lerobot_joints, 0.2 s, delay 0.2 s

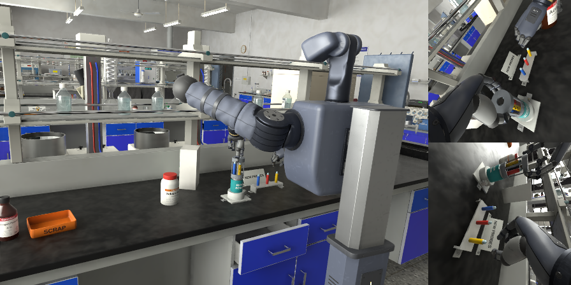R joints 60 52 -70 98 73 -39 -51, 615 -189 928, 57 -9 -82, 15 99 0, 13, tips 15 27 124, 15 66 125, 6 44 75, -10 40 66, -21 39 60. L joints 114 36 -123 111 70 -39 55, 537 81 1000, 0 0 -100, -84 54 0, 50, tips 14 -13 124, 24 -79 125, 6 -79 125, -10 -40 64, -21 -39 58. Torso joints 716. Base. Camera -737 733 1372, 90 -37 -21, -37 -93 5
{"right_j1.pos": 60.1, "right_j2.pos": 52.2, "right_j3.pos": -70.3, "right_j4.pos": 98.1, "right_j5.pos": 72.6, "right_j6.pos": -39.0, "right_j7.pos": -50.7, "right_grip.pos": 13, "right_thumb_x.pos": 14.7, "right_thumb_y.pos": 27.1, "right_thumb_z.pos": 124.2, "right_index_x.pos": 15.2, "right_index_y.pos": 65.9, "right_index_z.pos": 125.4, "right_middle_x.pos": 6.1, "right_middle_y.pos": 43.8, "right_middle_z.pos": 74.6, "right_ring_x.pos": -9.9, "right_ring_y.pos": 40.0, "right_ring_z.pos": 66.1, "right_little_x.pos": -21.5, "right_little_y.pos": 39.2, "right_little_z.pos": 59.5, "left_j1.pos": 113.5, "left_j2.pos": 35.9, "left_j3.pos": -123.4, "left_j4.pos": 111.0, "left_j5.pos": 69.8, "left_j6.pos": -38.7, "left_j7.pos": 54.7, "left_grip.pos": 53, "left_thumb_x.pos": 13.8, "left_thumb_y.pos": -13.5, "left_thumb_z.pos": 124.1, "left_index_x.pos": 24.1, "left_index_y.pos": -78.8, "left_index_z.pos": 125.2, "left_middle_x.pos": 6.5, "left_middle_y.pos": -79.0, "left_middle_z.pos": 124.7, "left_ring_x.pos": -9.9, "left_ring_y.pos": -40.4, "left_ring_z.pos": 63.7, "left_little_x.pos": -21.2, "left_little_y.pos": -39.1, "left_little_z.pos": 57.5, "t1.pos": 716.2, "forward.pos": 0.0, "left.pos": 0.0, "turn_left.pos": 0.0}

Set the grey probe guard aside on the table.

{"right_j1.pos": 60.1, "right_j2.pos": 52.3, "right_j3.pos": -70.3, "right_j4.pos": 98.1, "right_j5.pos": 72.7, "right_j6.pos": -39.0, "right_j7.pos": -50.8, "right_grip.pos": 13, "right_thumb_x.pos": 14.7, "right_thumb_y.pos": 27.1, "right_thumb_z.pos": 124.2, "right_index_x.pos": 14.6, "right_index_y.pos": 65.8, "right_index_z.pos": 125.6, "right_middle_x.pos": 6.0, "right_middle_y.pos": 43.7, "right_middle_z.pos": 74.6, "right_ring_x.pos": -9.9, "right_ring_y.pos": 40.1, "right_ring_z.pos": 65.3, "right_little_x.pos": -21.3, "right_little_y.pos": 39.2, "right_little_z.pos": 59.6, "left_j1.pos": 109.6, "left_j2.pos": 27.2, "left_j3.pos": -116.3, "left_j4.pos": 112.0, "left_j5.pos": 61.2, "left_j6.pos": -70.7, "left_j7.pos": 100.8, "left_grip.pos": 37, "left_thumb_x.pos": 18.3, "left_thumb_y.pos": -48.0, "left_thumb_z.pos": 115.3, "left_index_x.pos": 21.8, "left_index_y.pos": -60.0, "left_index_z.pos": 121.8, "left_middle_x.pos": 5.5, "left_middle_y.pos": -61.9, "left_middle_z.pos": 120.2, "left_ring_x.pos": -9.9, "left_ring_y.pos": -40.4, "left_ring_z.pos": 59.5, "left_little_x.pos": -20.5, "left_little_y.pos": -39.7, "left_little_z.pos": 54.0, "t1.pos": 715.9, "forward.pos": 0.2, "left.pos": 0.0, "turn_left.pos": 0.0}
